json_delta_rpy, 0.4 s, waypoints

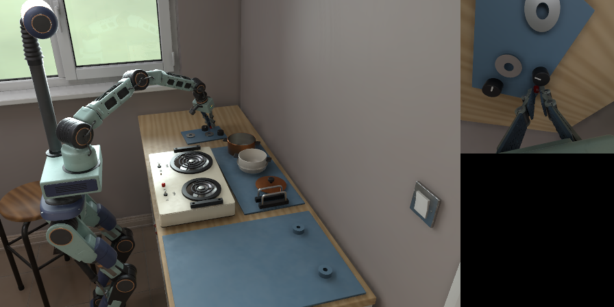R 669 454 35, 29 29 -91, -71 70 0, 14. Base. Camera 268 -1572 1009, 21 84 -49, 97 -25 0

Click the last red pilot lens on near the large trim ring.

{"arm": {"position": {"x": -17.7, "y": -27.9, "z": 42.3}, "rotation": {"roll": 0.1, "pitch": -0.1, "yaw": 2.8}, "grip": 0.05}, "base": {"forward": 0.0, "left": -0.1, "turn_left": 0.0}}
